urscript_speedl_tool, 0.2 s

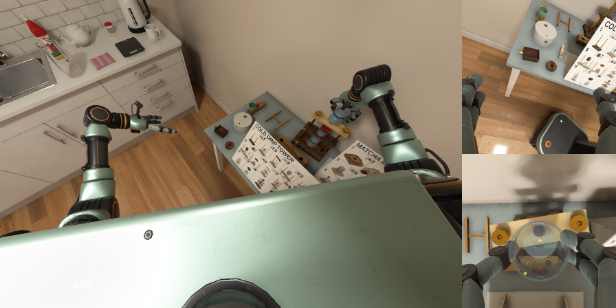R 500 558 470, 26 94 22, 64 0 -77, 49, tips 0 -33 145, 12 33 146, -12 34 146. L -299 576 417, 65 67 37, 69 -31 -65, 126, tips 0 75 145, 12 -74 147, -12 -74 147. Base. Camera 890, 0 90 43, 100 0 0

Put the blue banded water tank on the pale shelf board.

speedl(in_tool([0.048, 0.003, 0.055, 0.00, -0.02, 0.02]), a=5) # right
rq_move(185) # right
set_thumb([0.000, 0.000, 0.000]) # right
set_index([0.000, 0.000, 0.000]) # right
set_middle([0.000, 0.000, 0.000]) # right
speedl(in_tool([0.000, 0.000, 0.000, 0.00, 0.00, 0.00]), a=5) # left
rq_move(0) # left
set_thumb([0.000, 0.000, 0.000]) # left
set_index([0.000, 0.000, 0.000]) # left
set_middle([0.000, 0.000, 0.000]) # left
set_base([0.000, 0.000, 0.00])
